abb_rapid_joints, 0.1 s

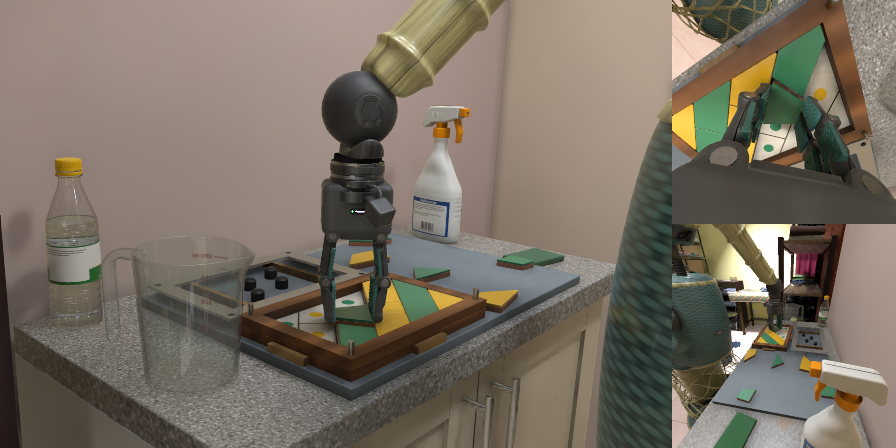R joints 152 -7 54 118 -26 -43 102, 446 203 60, -1 1 -100, 50 87 0, 43. Torso joints 477. Camera -199 655 339, 81 -54 -23, -54 -84 3
MoveAbsJ [152.2,-6.8,54.1,117.9,-26.4,-43.1,101.9], vmax, fine, tool0;
g_MoveTo 42.8;
Set_torso [477.0];

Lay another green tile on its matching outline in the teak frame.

MoveAbsJ [152.4,-6.8,54.2,118.1,-26.3,-43.0,102.0], vmax, fine, tool0;
g_MoveTo 33.1;
